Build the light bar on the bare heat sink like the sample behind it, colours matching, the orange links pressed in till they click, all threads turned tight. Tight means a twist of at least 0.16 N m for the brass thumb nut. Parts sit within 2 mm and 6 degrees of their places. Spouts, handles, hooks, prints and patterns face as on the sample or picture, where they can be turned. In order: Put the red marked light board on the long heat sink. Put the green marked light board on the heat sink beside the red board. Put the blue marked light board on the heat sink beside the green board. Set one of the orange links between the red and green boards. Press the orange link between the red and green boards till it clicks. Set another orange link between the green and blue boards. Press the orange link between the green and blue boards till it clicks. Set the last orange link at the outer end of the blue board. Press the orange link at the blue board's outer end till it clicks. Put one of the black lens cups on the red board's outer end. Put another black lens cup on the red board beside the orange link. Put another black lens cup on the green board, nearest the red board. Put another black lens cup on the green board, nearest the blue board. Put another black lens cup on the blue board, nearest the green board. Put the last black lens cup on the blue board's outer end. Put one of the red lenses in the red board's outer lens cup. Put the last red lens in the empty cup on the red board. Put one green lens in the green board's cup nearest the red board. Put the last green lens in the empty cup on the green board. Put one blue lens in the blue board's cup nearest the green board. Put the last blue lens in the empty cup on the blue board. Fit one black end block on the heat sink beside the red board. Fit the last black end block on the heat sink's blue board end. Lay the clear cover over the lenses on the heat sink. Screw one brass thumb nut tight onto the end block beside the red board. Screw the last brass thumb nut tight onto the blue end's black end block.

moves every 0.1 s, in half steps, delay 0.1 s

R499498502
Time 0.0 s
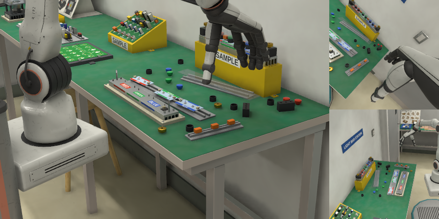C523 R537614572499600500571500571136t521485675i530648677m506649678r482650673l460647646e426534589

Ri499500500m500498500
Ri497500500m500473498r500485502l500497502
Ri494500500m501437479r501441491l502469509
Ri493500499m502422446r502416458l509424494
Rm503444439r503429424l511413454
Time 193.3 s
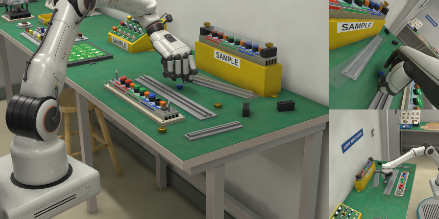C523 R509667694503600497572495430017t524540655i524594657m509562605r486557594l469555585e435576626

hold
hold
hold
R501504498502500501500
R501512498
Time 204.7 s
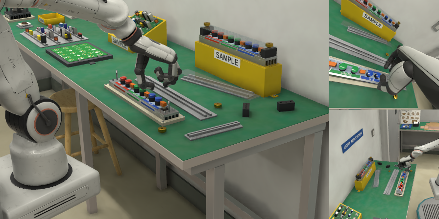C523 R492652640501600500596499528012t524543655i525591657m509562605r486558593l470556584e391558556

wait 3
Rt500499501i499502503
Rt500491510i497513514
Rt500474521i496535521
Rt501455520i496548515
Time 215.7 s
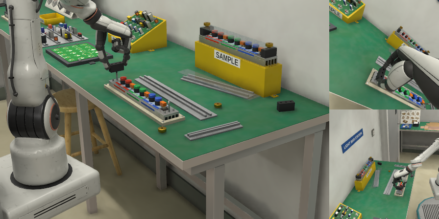C523 R453650702502600501586498551027t521534677i521601678m509564589r486562580l469559572e410555583

hold
hold
hold
R500506500
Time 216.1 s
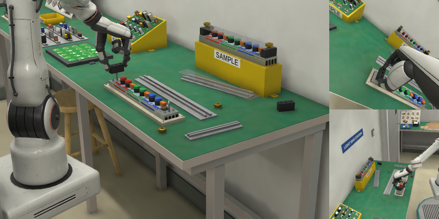C523 R453651702502600501586498551027t521534677i521601678m509564589r486562580l469559572e410555583

R500516500
R501524498
R501524498
R500522497
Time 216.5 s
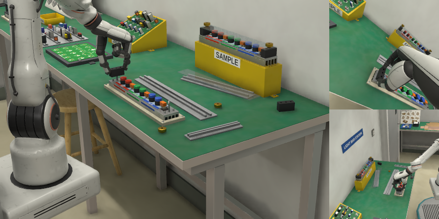C523 R453655702502600501586498551027t521534677i521601678m509564589r486562580l469559572e411555584

R500518497
R501510498
R501502498
hold
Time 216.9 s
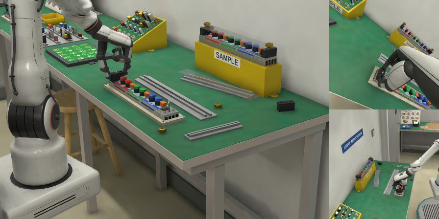C523 R453658702502600501586498551027t521534677i521601678m509564589r486562580l469559572e411555586

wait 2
Rt500515497i502485497
R501500498t500505499i501495499
Rt500499500i500501500
Ri500501500
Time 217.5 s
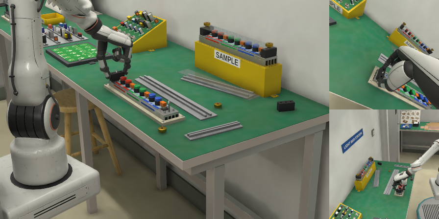C523 R453658702502600501586498551028t521533677i522601678m509564589r486562580l469559572e411555586

Rt501498500i500502500
Rt500498500i500502500
Rt500496500i500504500
Ri500502500m500500501r500500501l500500501
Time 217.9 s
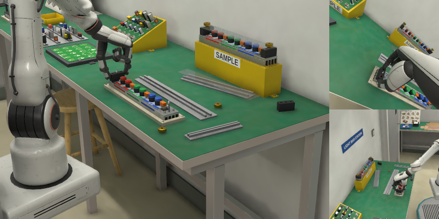C523 R453659702502600501586498551032t521531677i522604678m509564589r486562580l469559572e411555586

R500496497m500499507r500500504l500500504
R500484497i500499500m500497510r500497508l500499505
R501472498m500498511r500495507l501497508
R501464498m500500508r500497507l501497506
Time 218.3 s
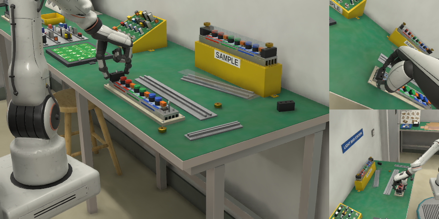C523 R453657702502600501586498551035t521528677i522606678m509562596r486561584l469559576e411555585

R500468497m500501506r500499506l501499503
R500478497r500500503l501500502
Rr500500503l501500502
R501498498l500500502
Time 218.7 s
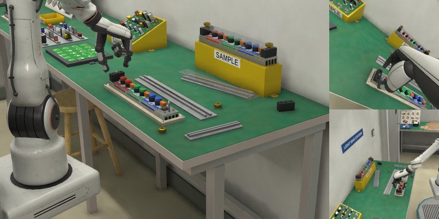C523 R453651702502600501586498551035t521528677i522605678m509562605r486557592l469556582e410555583

Rl500499502
B500501500
B499509500
B496524500
B494539500
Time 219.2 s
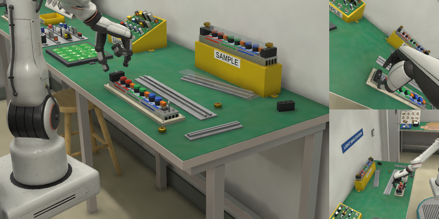C523 R453651703502600501586498551035t521528677i522605678m509562605r486557594l469555584e409555584

B493548500
B493548500
B494539500
B496525500
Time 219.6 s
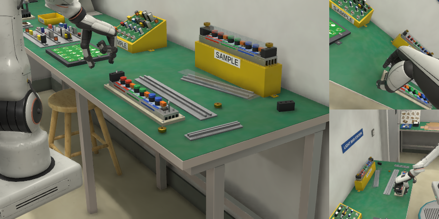C523 R437651714502600501586498551035t521528677i522605678m509562605r486557594l469555584e394555595

hold
hold
hold
hold
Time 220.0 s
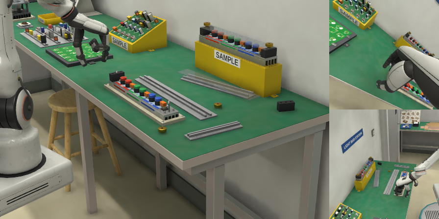C523 R432651718502600501586498551035t521528677i522605678m509562605r486557594l469555584e389555599

hold
hold
hold
R502484497
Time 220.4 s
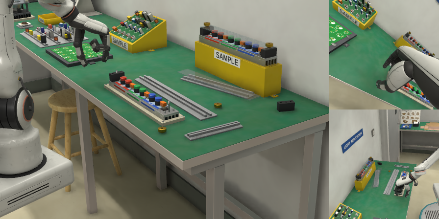C523 R432651718502600501586498551035t521528677i522605678m509562605r486557594l469555584e389555599

R510472493t500498500i500502500
R540470480500502500500
R569482465500504500500
R589492455500506500500
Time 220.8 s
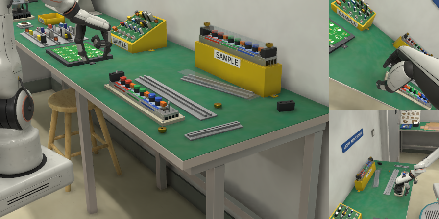C523 R435647716502600501586498551037t521527677i522607678m509562605r486557594l469555584e389555597

R596500452500506500500
R600504450500508500500
R597504451500508500500
R599504452501508498500
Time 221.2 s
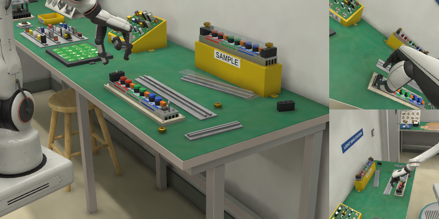C523 R455647706501600501588499547037t521526677i522607678m509562605r486557594l469555584e389554594

R599506452500506497500
R599506452500506497500
R599506452500508497500
R600504450500508497500
